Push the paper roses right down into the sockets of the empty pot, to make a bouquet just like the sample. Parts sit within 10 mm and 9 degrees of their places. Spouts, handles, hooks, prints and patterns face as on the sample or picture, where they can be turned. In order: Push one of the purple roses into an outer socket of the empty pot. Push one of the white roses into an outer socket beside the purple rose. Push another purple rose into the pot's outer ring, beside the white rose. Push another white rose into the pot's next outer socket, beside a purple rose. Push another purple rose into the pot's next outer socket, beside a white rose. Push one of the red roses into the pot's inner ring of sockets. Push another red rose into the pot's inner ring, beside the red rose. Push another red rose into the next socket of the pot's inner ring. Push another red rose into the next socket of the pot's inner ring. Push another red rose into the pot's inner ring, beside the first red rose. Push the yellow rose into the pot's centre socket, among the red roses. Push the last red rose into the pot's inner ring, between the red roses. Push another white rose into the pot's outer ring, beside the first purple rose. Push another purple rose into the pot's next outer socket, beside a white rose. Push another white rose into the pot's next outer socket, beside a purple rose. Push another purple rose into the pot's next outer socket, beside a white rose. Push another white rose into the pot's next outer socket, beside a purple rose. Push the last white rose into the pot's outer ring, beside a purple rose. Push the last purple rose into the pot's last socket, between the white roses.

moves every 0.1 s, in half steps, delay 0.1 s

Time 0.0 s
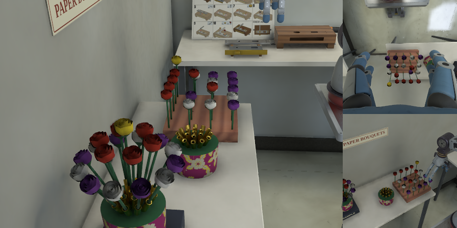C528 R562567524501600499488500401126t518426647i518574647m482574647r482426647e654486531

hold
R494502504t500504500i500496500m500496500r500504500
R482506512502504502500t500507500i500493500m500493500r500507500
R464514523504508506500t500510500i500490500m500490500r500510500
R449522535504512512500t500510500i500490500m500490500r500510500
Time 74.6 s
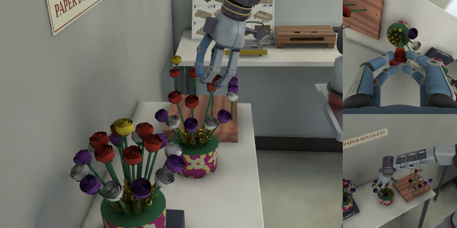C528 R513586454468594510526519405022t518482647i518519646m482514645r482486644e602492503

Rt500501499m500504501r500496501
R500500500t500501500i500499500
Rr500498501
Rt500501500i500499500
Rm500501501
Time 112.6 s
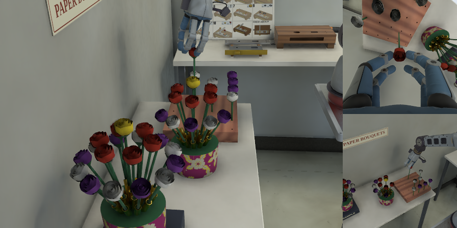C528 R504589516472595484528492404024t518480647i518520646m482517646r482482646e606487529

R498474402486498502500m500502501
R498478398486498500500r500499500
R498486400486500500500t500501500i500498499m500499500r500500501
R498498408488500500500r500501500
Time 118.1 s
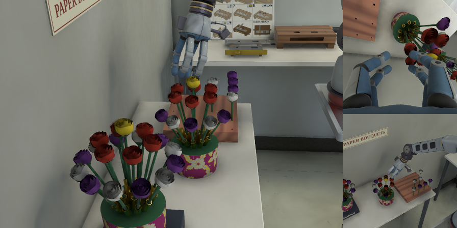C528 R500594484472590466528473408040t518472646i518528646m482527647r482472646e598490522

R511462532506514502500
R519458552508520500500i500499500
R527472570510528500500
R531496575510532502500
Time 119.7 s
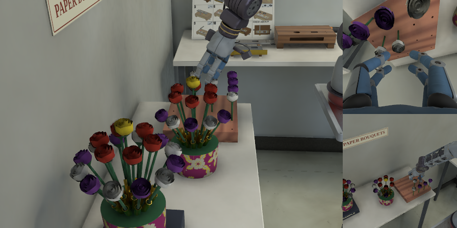C528 R518616525464591518453499412041t518472646i518529647m482527647r482472646e605488525

R500526502
R500512502500502500500
hold
hold
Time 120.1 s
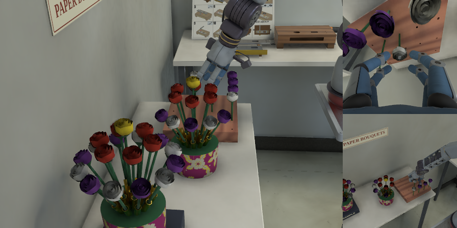C528 R518621526464591520452500412041t518472646i518529647m482527647r482472646e600490524

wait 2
Rt500503500i500496499m500497500r500503500
R500502500t500504500i500494499m500495500r500505500
Rt500504500i500495500
Rt500504500i500496500m500495500r500505500
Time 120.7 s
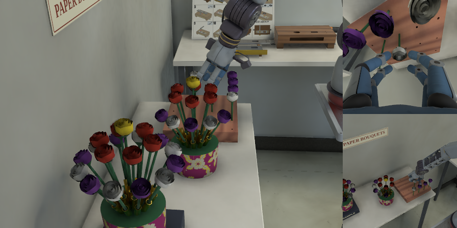C528 R518621526464591520452500412034t518475646i518525646m482524647r482475646e600490524

Rt500501500i500499500m500499500r500501500
Rt500503500i500495499m500494499r500505499
R498498500t500500501i500499500m500499500r500501500
R500494500i500499500m500498500r500501500
R500482500t500504499i500494499m500495499r500505499
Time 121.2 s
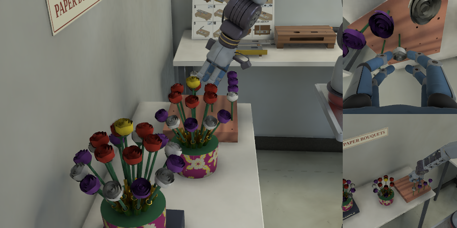C528 R518621526464591520452500412028t518478647i518522646m482519646r482480646e599490524

R500468500t500509497i500487496m500489496r500512496
R496446496500498498500t500510497i500486496m500487496r500513496
R490430488500496496500i500488496m500492497r500508497
R471430467496492492500t500506498i500492497m500499500r500500501
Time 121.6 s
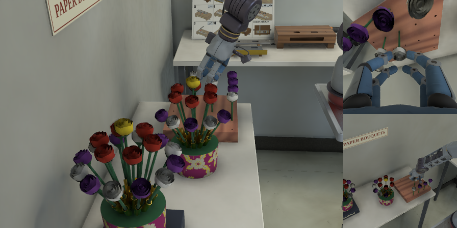C528 R518614526464591520452500412024t518479646i518520646m482511643r482489643e604488524

R451444443494488486500t500504499i500494499m500504502r500496502
R437458429494482482500t500503499i500496499m500506502r500494502
R433466423494480480500t500502500i500498500m500506502r500495502
R431472423492478478500t500501500m500505502r500495502
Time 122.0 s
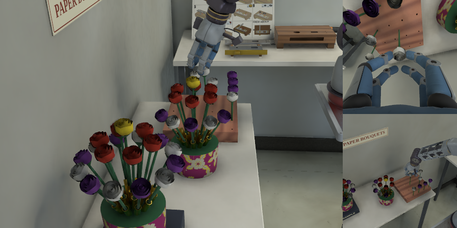C528 R509602515471595514459501409023t518480646i518519646m482511644r482488644e603488523

R431476421490476478500i500499500
R431480423490476478500m500503501r500497501
R431484421490476478500t500500499
R430488419490476478500i500499500
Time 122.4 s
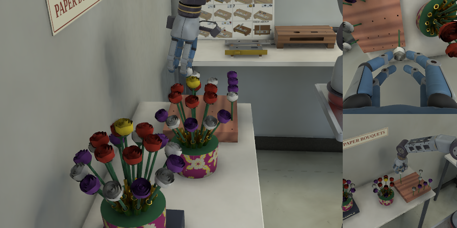C528 R495597499484599504475500403024t518480647i518520646m482516646r482483646e588495518

R432490419492476478500m500501500r500499500
R432492417492478480500m500501500
R436498417492480482500t500501500
R445504423494484486500t500502500i500496498m500498499r500502499
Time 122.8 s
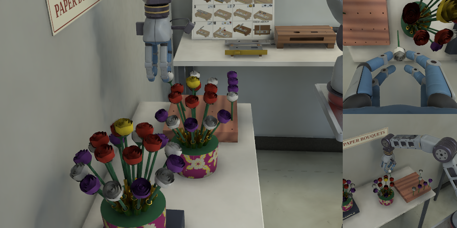C528 R482595482500600497491497400025t518479646i518520647m482517646r482482646e570508510

R457514433494488488500t500504500i500495498m500496499r500504499
R479522452
R498528476498496496500t500503500i500497500m500498500r500501500
R506516492t500501499i500498499m500501500r500499500
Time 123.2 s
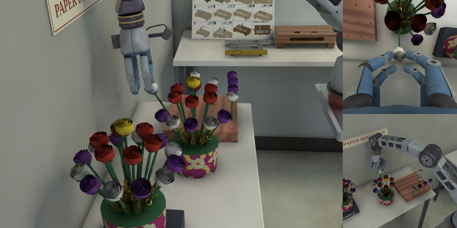C528 R473598468510599493499493400023t518480647i518519646m482515645r482485645e556523503

R502512498i500498500
R502502500t500501500m500502501r500498501
Rt500501500i500499500m500502501r500498501
hold
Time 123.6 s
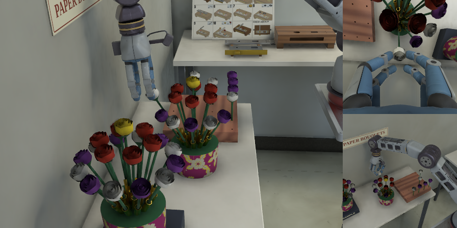C528 R474600467510599493500493400024t518479646i518519646m482515645r482484646e556523502

hold
R498506500498500500500i500500499m500501500r500499500
R498510498498502500500
R500512498m500501500r500499500
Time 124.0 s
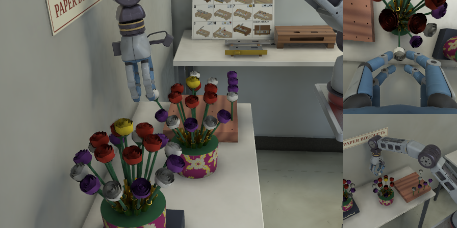C528 R474601467510599492500492400025t518479647i518520646m482517646r482482646e556523502

R504510498i500499500
R504510500
R504510500
R504508500
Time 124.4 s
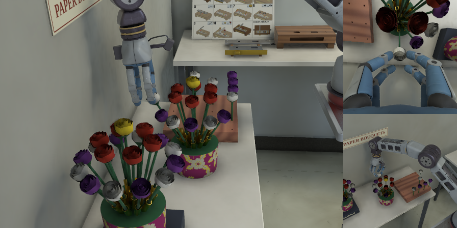C528 R474603467510599492499492400025t518479647i518520646m482518646r482482646e556523502

hold
hold
R500500500
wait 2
R502502500t500503499i500494499m500496499r500504499
R502504500t500507498i500489497m500491497r500509497
R504506500t500509497i500486496m500488496r500512496
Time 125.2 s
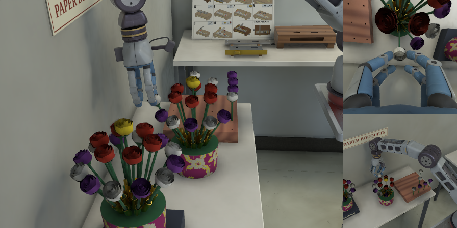C528 R475604467510599492499492400024t518480646i518520646m482517646r482482646e557523502

R504508500
R504508498t500510497i500487496m500494498r500506498
R504508498
hold
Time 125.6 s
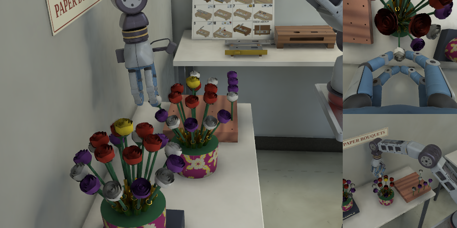C528 R476605467510599492499492400020t518481646i518517646m482507643r482493643e557523502

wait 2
R500502500t500504499i500494498m500499500r500501500
R498500500t500499500i500501500m500499500r500501500
R498498500m500501500r500499500
R494492502t500499500i500501500
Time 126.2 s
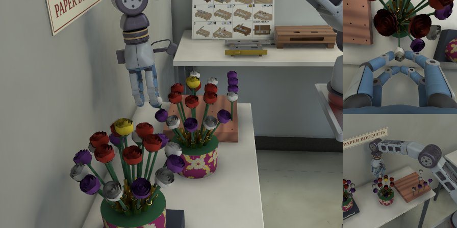C528 R476605467510599492499492400019t518482646i518517646m482507643r482493643e557522502

R488476508t500499500i500501500m500502500r500498500
R480466516t500499500i500501500
R483468532t500495500i500505500m500506501r500494501
R489484542t500491500i500509500m500515502r500486502
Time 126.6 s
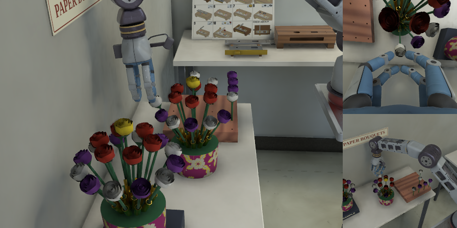C528 R474601468510599492500492400023t518480646i518519646m482508643r482491643e556523503

R499500532m500516502r500484502
R506514512t500496500m500513502r500487502
R512520502m500508501
R512522500m500504501r500496501
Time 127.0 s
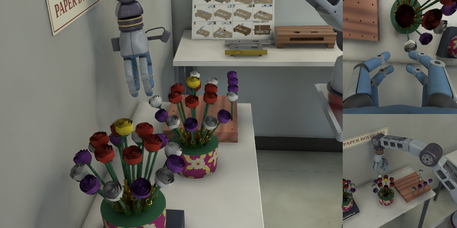C528 R473600474510599492500492400039t518472646i518527646m482523645r482476645e556522506

R512522498i500501501
R512526498
R512522498
R508518498i500502501m500501500
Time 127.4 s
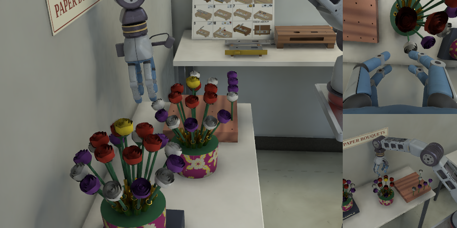C528 R475604474510599492499492400039t518472646i518527646m482527646r482472646e557521506

R506510498
Ri500503501
Ri500503502
R502506500i500503502
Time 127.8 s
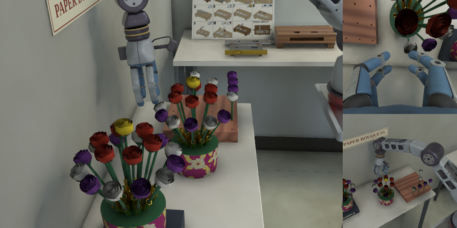C528 R476606474510599492499492400039t518472646i518527646m482528646r482472646e558520506

Ri500503502
R500502500
R496490502
R494476510500498502500
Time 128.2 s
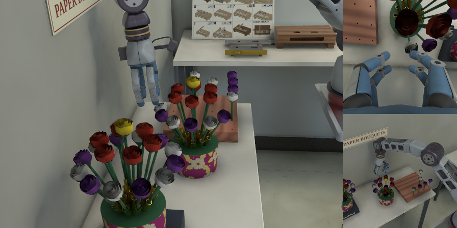C528 R476606474510599492499492400041t518472646i518529647m482528646r482472646e558520506

R509464534500496506500i500499499
R531462559500494508500
R555472575502492510500i500498499
R572490581502492512500
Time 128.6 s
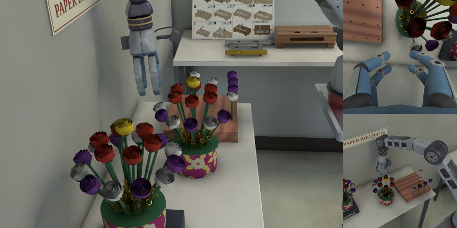C528 R478600480507599492502492400041t518472646i518529647m482528646r482472646e562514509

R580502583502490514500
R582508580500490514500
R583514578502488516500
R585516578502488516500
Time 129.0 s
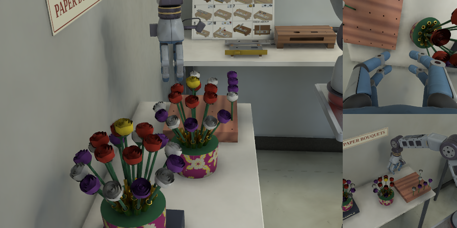C528 R493599497498600493509493401040t518472646i518528647m482528646r482472646e580499518

R585520576502488516500
R583524576500490516500
R583526574502488516500
R583530572502488514500
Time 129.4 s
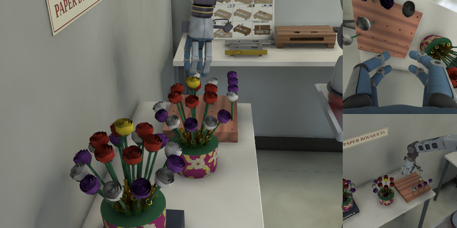C528 R510603513486599493518495402040t518472646i518528647m482528646r482472646e598490526

R583534570502490512500
R581540568502492512500
R571546561502494510500
R557550551500494508500
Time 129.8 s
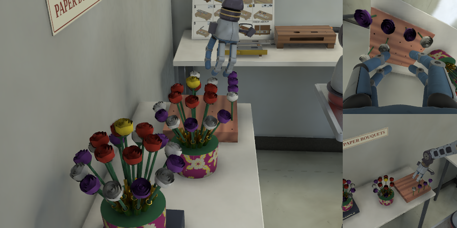C528 R527610527477597493525499403040t518472646i518528647m482528646r482472646e613486530

R535548531
R514542512
R500530502
R500514500
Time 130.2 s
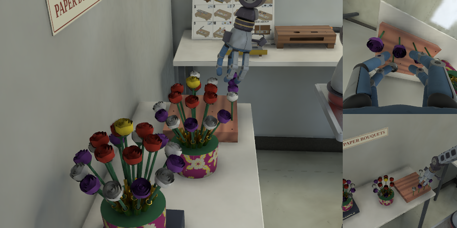C528 R535619534473596492528500404040t518472646i518528647m482528646r482472646e612486532

hold
R500500498
hold
hold
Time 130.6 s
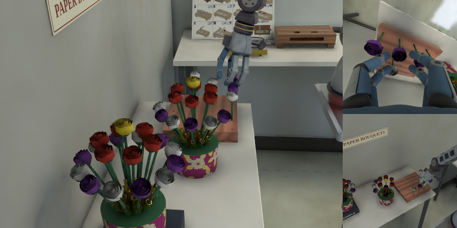C528 R535621534474596492528500404040t518472646i518528647m482528646r482472646e610486532

R498500500t500501500i500498500m500499500r500501500
R496502500t500504500i500495500m500496500r500505500
Ri500495500
Rt500504500i500495500m500496500r500504500
Rt500504500i500496500m500496500r500504500
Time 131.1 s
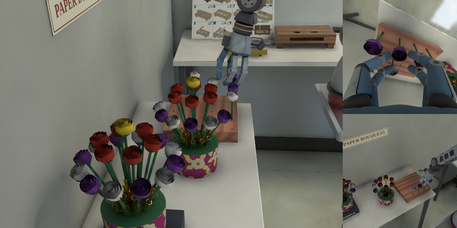C528 R535621534474596492528500404033t518475646i518524647m482525646r482476646e610487532

R500498500t500501500i500499500m500499500r500500501
Rt500503499i500494498m500495499r500505499
R500494500t500506498i500489496m500491497r500510497
R500482500t500509497i500486495m500488496r500513495
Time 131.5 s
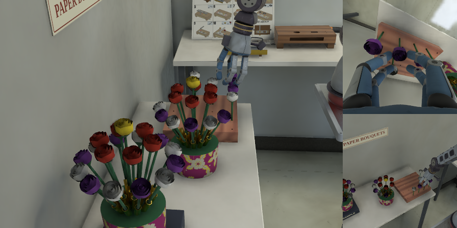C528 R535621534474596492528500404028t518477646i518522647m482522646r482478647e610486532

R500466498i500488496
R494442494t500509498i500488497m500494499r500506499
R484426486498500496500t500509498r500503500
R461428469496500492500i500488497
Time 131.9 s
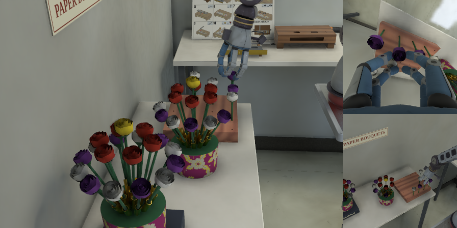C528 R534614534474596492528500404023t518479646i518519646m482511642r482491642e616485532

R437444449492500488500t500506499i500491498m500502501r500499501
R423460435490500486500t500504499i500494498m500505502r500495502
R417468432488500484500t500502499i500496499m500506502r500494502
R417474432486500482500t500501499i500498499m500506502r500493502
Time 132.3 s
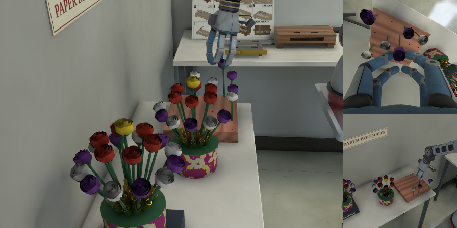C528 R523602525481597488528493404021t518480646i518518646m482511643r482491643e613486530

R417478432484500482500i500499500m500505502
R417480430484500482500t500501500i500500499m500504501r500496501
R417484428484500480500i500501500m500503501r500497501
R417486428486500480500t500500501m500503500
